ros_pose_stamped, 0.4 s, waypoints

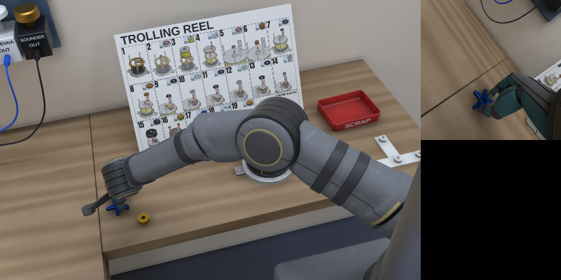R 467 441 834, 0 0 -100, 98 17 0, 10, tips 13 23 105, 13 53 106, 5 37 54. Base. Camera -220 350 1658, 70 -13 -70, -23 -97 -6
pose: {position: {x: 0.4668, y: 0.4407, z: 0.8336}, orientation: {x: 0.643, y: 0.766, z: 0.002, w: 0.001}}
gripper: {position: 0.0100}
thumb: {thumb_x: 0.0132, thumb_y: 0.0225, thumb_z: 0.1048}
index: {index_x: 0.0128, index_y: 0.0530, index_z: 0.1056}
middle: {middle_x: 0.0055, middle_y: 0.0373, middle_z: 0.0536}
base: {forward: 0.0000, left: 0.0000, turn_left: 0.000}

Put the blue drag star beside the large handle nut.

pose: {position: {x: 0.4668, y: 0.4404, z: 0.8334}, orientation: {x: 0.643, y: 0.766, z: 0.001, w: 0.000}}
gripper: {position: 0.0162}
thumb: {thumb_x: 0.0132, thumb_y: 0.0187, thumb_z: 0.1049}
index: {index_x: 0.0129, index_y: 0.0578, index_z: 0.1057}
middle: {middle_x: 0.0054, middle_y: 0.0375, middle_z: 0.0536}
base: {forward: 0.0001, left: -0.0001, turn_left: 0.000}
